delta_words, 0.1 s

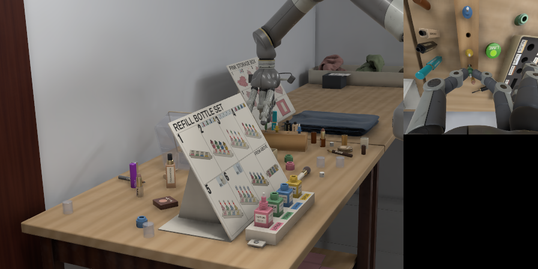R 213 430 2002, -3 100 -5, -42 -6 -91, 6, tips 0 -16 175, 30 114 166, 0 12 178, -30 116 164. Base. Camera 543, -1 24 97, 100 3 0

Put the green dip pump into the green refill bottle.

R up 41 near 4 ccw 1 close 6t500511496i500492505m500483493r500492506 B500500500
